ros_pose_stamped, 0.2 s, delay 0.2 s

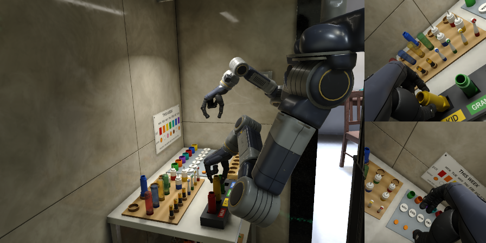R 444 -260 303, 0 0 -100, 100 -1 0, 39, tips 15 20 124, 24 73 125, 6 74 126, -10 41 66, -21 39 60. L 373 -2 118, 0 1 -100, -100 3 0, 12, tips 16 -28 124, 16 -63 125, 6 -45 62, -10 -43 56, -22 -42 51. Base. Camera 154 843 545, 36 -90 -23, -93 -36 -6
right_pose: {position: {x: 0.4439, y: -0.2605, z: 0.3032}, orientation: {x: -0.709, y: -0.705, z: -0.002, w: 0.001}}
right_gripper: {position: 0.0385}
right_thumb: {thumb_x: 0.0148, thumb_y: 0.0200, thumb_z: 0.1244}
right_index: {index_x: 0.0240, index_y: 0.0731, index_z: 0.1252}
right_middle: {middle_x: 0.0060, middle_y: 0.0739, middle_z: 0.1259}
right_ring: {ring_x: -0.0097, ring_y: 0.0406, ring_z: 0.0659}
right_little: {little_x: -0.0215, little_y: 0.0394, little_z: 0.0595}
left_pose: {position: {x: 0.3729, y: -0.0019, z: 0.1178}, orientation: {x: -0.698, y: 0.716, z: 0.001, w: 0.003}}
left_gripper: {position: 0.0116}
left_thumb: {thumb_x: 0.0158, thumb_y: -0.0276, thumb_z: 0.1238}
left_index: {index_x: 0.0157, index_y: -0.0633, index_z: 0.1252}
left_middle: {middle_x: 0.0064, middle_y: -0.0451, middle_z: 0.0623}
left_ring: {ring_x: -0.0101, ring_y: -0.0425, ring_z: 0.0560}
left_little: {little_x: -0.0220, little_y: -0.0420, little_z: 0.0508}
base: {forward: 0.0000, left: 0.0000, turn_left: 0.000}

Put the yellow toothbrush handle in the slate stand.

right_pose: {position: {x: 0.4434, y: -0.2607, z: 0.3035}, orientation: {x: -0.709, y: -0.705, z: -0.002, w: 0.000}}
right_thumb: {thumb_x: 0.0149, thumb_y: 0.0201, thumb_z: 0.1244}
right_index: {index_x: 0.0239, index_y: 0.0725, index_z: 0.1252}
right_middle: {middle_x: 0.0060, middle_y: 0.0739, middle_z: 0.1258}
right_ring: {ring_x: -0.0097, ring_y: 0.0402, ring_z: 0.0654}
right_little: {little_x: -0.0213, little_y: 0.0394, little_z: 0.0596}
left_pose: {position: {x: 0.3741, y: -0.0033, z: 0.1137}, orientation: {x: -0.694, y: 0.719, z: 0.012, w: 0.012}}
left_gripper: {position: 0.0000}
left_thumb: {thumb_x: 0.0163, thumb_y: -0.0401, thumb_z: 0.1203}
left_index: {index_x: 0.0174, index_y: -0.0508, index_z: 0.1215}
left_middle: {middle_x: 0.0064, middle_y: -0.0452, middle_z: 0.0622}
left_ring: {ring_x: -0.0106, ring_y: -0.0420, ring_z: 0.0564}
left_little: {little_x: -0.0213, little_y: -0.0412, little_z: 0.0507}
base: {forward: -0.0002, left: 0.0002, turn_left: 0.000}
